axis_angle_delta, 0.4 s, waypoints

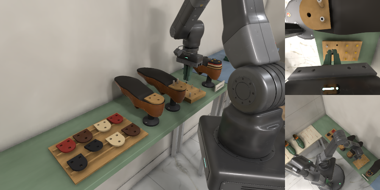R 194 -404 118, 0 0 -100, 78 -63 0, 7. Camera 305 464 519, 10 -86 -50, -99 -12 0

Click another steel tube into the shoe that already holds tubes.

position: 2.2 7.2 5.2; rotation: 0.97 -0.24 -0.03 0.2; gripper: 0.0
